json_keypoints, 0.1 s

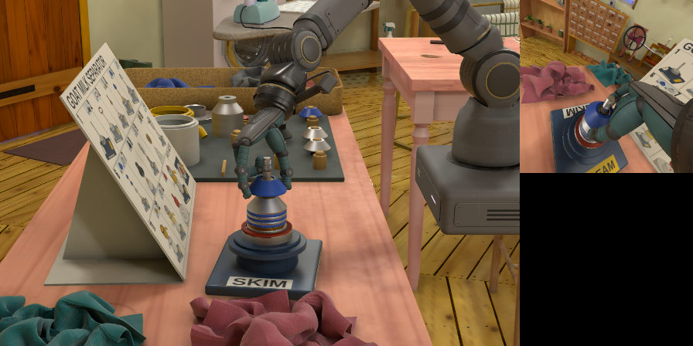R 469 384 949, -21 33 -92, 84 55 0, 36, tips 12 6 104, 13 72 105, 5 37 61. Base. Camera 466 1541 1343, 1 -95 -31, -100 -1 0
{"arm": {"points": [494.2, 344.7, 1059.8, 445.7, 368.8, 949.1, 492.5, 399.4, 949.4], "thumb": [12.4, 5.7, 104.4], "index": [12.8, 71.8, 105.3], "middle": [5.1, 36.6, 61.3]}, "base": [0.0, 0.0, 0.000]}

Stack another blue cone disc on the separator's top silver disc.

{"arm": {"points": [494.1, 344.6, 1042.1, 446.4, 369.2, 931.4, 491.8, 398.8, 931.7], "thumb": [12.5, 6.9, 104.4], "index": [12.8, 70.6, 105.4], "middle": [5.1, 36.6, 61.1]}, "base": [-0.1, 0.0, 0.000]}
